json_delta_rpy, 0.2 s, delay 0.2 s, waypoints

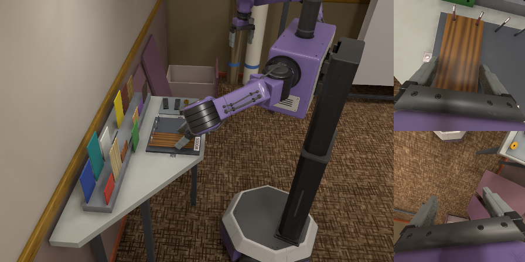R 383 -291 257, 0 0 -100, 62 79 0, 94. L 416 269 37, 56 23 -80, 38 -93 0, 88. Base. Camera -114 1199 935, 34 -70 -63, -89 -45 2

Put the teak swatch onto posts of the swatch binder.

{"right": {"position": {"x": -0.1, "y": -0.2, "z": -0.1}, "rotation": {"roll": -0.1, "pitch": 0.2, "yaw": 0.6}}, "left": {"position": {"x": 0.0, "y": 0.0, "z": -6.0}, "rotation": {"roll": 0.2, "pitch": 0.2, "yaw": 0.4}, "grip": 0.85}, "base": {"forward": -0.1, "left": 0.0, "turn_left": 0.1}}
